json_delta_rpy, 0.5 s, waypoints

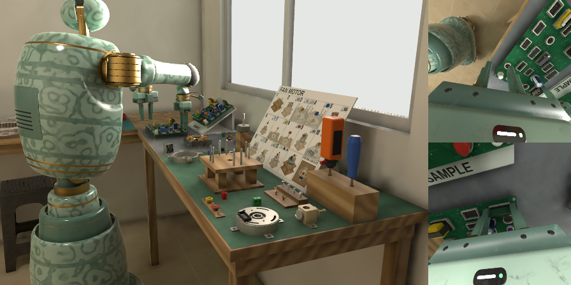R 598 -4 47, 0 0 -100, -50 -87 0, 43. L 460 107 94, 0 1 -100, 99 -17 0, 34. Base. Camera -640 -1230 389, 74 62 -24, 64 -77 -1

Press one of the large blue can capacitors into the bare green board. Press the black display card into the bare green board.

{"right": {"position": {"x": -0.8, "y": -0.3, "z": -6.6}, "rotation": {"roll": 0.0, "pitch": 0.3, "yaw": 0.2}, "grip": 0.30}, "left": {"position": {"x": 1.3, "y": 0.0, "z": -0.1}}, "base": {"forward": 0.2, "left": 0.2, "turn_left": 0.0}}
